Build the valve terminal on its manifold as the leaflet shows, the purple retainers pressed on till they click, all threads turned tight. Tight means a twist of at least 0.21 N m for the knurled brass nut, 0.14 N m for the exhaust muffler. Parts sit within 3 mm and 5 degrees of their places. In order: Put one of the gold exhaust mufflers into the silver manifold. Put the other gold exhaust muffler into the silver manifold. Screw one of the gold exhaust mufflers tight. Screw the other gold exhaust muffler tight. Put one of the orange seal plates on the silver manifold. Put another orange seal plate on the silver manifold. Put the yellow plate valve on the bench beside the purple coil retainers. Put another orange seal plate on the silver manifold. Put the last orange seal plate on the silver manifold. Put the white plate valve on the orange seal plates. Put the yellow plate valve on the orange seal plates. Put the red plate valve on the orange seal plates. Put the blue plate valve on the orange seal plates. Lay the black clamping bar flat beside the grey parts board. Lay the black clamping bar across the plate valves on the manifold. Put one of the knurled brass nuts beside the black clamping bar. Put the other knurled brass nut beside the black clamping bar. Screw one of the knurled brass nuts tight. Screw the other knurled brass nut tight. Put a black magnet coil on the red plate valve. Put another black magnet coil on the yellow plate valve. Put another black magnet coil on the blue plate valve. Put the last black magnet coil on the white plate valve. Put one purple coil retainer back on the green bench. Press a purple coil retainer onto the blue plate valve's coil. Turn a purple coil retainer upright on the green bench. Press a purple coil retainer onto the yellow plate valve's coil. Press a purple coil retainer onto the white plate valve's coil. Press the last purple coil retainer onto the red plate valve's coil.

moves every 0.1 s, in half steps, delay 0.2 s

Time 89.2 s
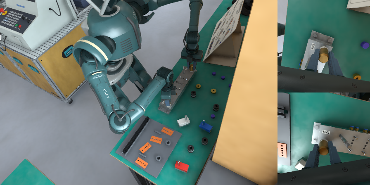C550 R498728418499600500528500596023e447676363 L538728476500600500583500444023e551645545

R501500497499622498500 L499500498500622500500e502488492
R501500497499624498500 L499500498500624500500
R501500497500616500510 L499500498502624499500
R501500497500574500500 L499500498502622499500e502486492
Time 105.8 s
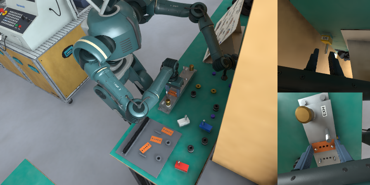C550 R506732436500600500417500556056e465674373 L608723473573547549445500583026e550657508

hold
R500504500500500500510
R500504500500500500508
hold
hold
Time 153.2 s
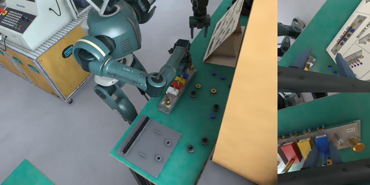C550 R524726462500600500557500582027e487664397 L554701513500600500600500492064e528636583

hold
hold
R499482498
R499450498
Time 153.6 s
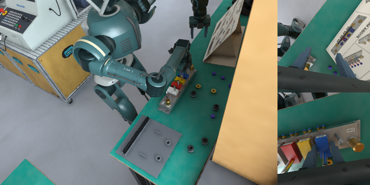C550 R524726462500600500557500582032e487664397 L554701513500600500600500492064e528636583

R494416492
R479394477
R457404453
R431436426
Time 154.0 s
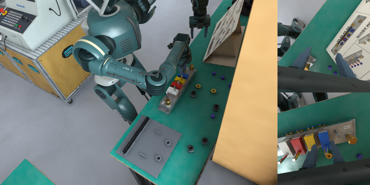C550 R523714461500600500557500582032e488659395 L554701513500600500600500492064e528636583

R413470406e435482401
R407490398e416492395
R404500397498486501500e405492399
R404504397498460501500
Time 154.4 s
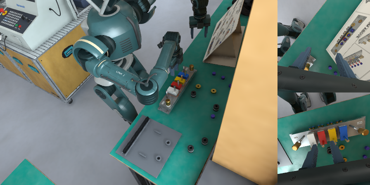C550 R508702445500600500557500582032e480652380 L554701513500600500600500492064e528636583

R404504397499436503500
R404502397499422503500
R411502394499416503500
R424502389499414503500
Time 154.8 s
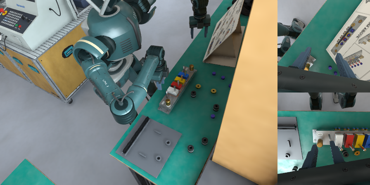C550 R489702424501600500529500596032e457651360 L554701513500600500600500492064e528637583

R434506386499412503500
R437518384498414501500
R438540397498420501500
R435574426498422501500
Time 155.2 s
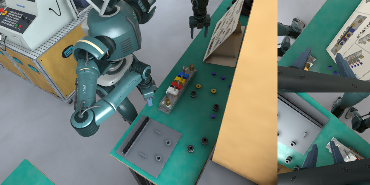C550 R474703401500600500468500595032e424648349 L554701513500600500600500492064e528637583

R439596462500430500500
R446596497500442500500
R462572514498460501500
R482536512498480501500
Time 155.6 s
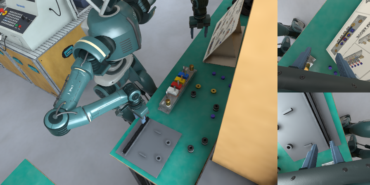C550 R461719389500600500425500567032e397648352 L554701513500600500600500492064e528637583

hold
hold
R508514494500502500500e514498497
R512528489
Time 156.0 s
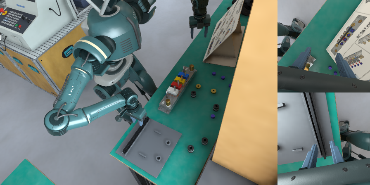C550 R457726391500600500417500556032e395650353 L554701513500600500600500492064e528637583

R510534490
R504534498
R500530500
R500526500
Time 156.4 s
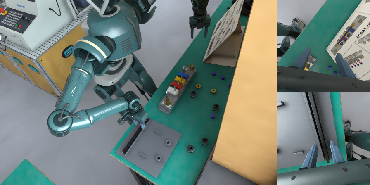C550 R459731389500600500417500556032e398651352 L554701513500600500600500492064e528637583

R500518500
R500510500500500500477
R500504500
hold
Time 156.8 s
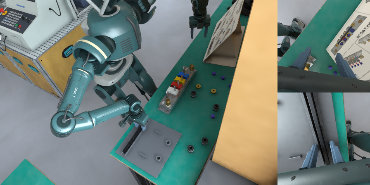C550 R459736389500600500417500556032e400653352 L554701513500600500600500492064e528637583

hold
hold
hold
R500494500
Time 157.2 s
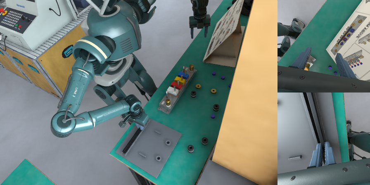C550 R459736389500600500417500556009e400653352 L554701513500600500600500492064e528637583

R501470502
R505440504
R521412509
R538400520
R557416547
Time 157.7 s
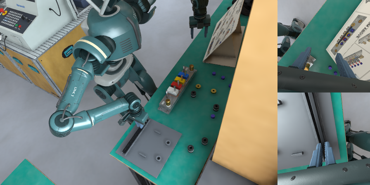C550 R459730389500600500417500556009e399651352 L554701513500600500600500492064e528637583

R565442574
R568472597e654516494
R567490607e662518510
R571500607e665522532
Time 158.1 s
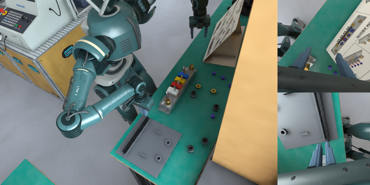C550 R470713398500600500417500556009e413651350 L554701513500600500600500492064e528637583

R577500601e653524547
R581500600e641516560
R581500600
R581500600
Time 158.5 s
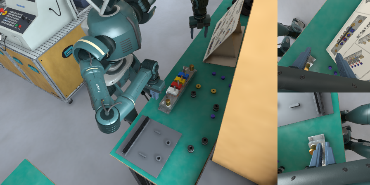C550 R485712420499600499417500556009e447655355 L554701513500600500600500492064e528637583

R583498599
R583500599
R582502597
R571506586
